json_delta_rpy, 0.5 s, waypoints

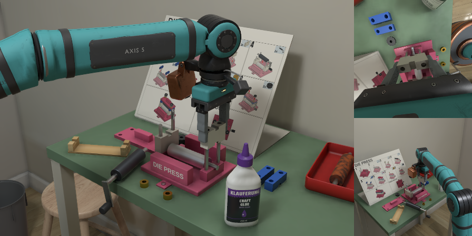R 590 -446 134, 0 0 -100, -97 26 0, 69. Camera -274 -767 578, 82 40 -41, 43 -90 -1

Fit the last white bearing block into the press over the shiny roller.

{"arm": {"position": {"x": -0.3, "y": 0.4, "z": -14.9}, "grip": 0.55}}
